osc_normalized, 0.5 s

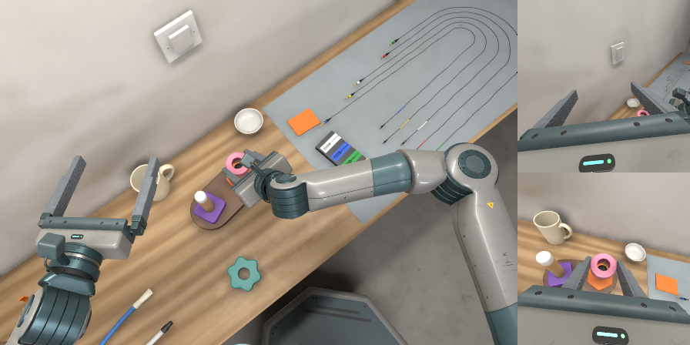R 513 349 125, 47 56 -69, 77 -64 0, 61. L 387 509 393, 95 9 -29, 10 -100 1, 128. Camera 205 177 961, 33 13 -94, 14 -99 -9

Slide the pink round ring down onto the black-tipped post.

[-0.001, 0.004, -0.116, -0.007, -0.011, 0.001, 0.21, 0.000, 0.000, 0.000, 0.000, 0.000, 0.000, -1.00]
